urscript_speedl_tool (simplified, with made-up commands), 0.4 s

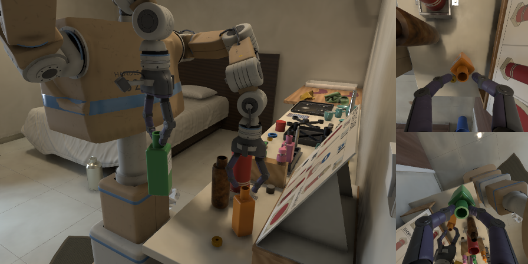R -85 210 560, 0 100 0, -62 0 79, 19, tips 0 -19 145, 0 17 145. L 137 388 661, 0 100 1, 89 1 -45, 38, tips 0 28 146, 0 -27 147. Base. Camera 544, 0 33 94, 100 -1 0

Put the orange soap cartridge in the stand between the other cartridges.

right: speedl(in_tool([0.000, 0.000, 0.000, 0.00, 0.00, 0.00]), a=5)
right: rq_move(247)
right: set_thumb([0.000, 0.000, 0.000])
right: set_index([0.000, 0.000, 0.000])
left: speedl(in_tool([-0.002, 0.001, 0.042, 0.00, 0.00, 0.00]), a=5)
left: rq_move(178)
left: set_thumb([0.000, 0.000, 0.000])
left: set_index([0.000, 0.000, 0.000])
set_base([0.000, 0.000, 0.000])
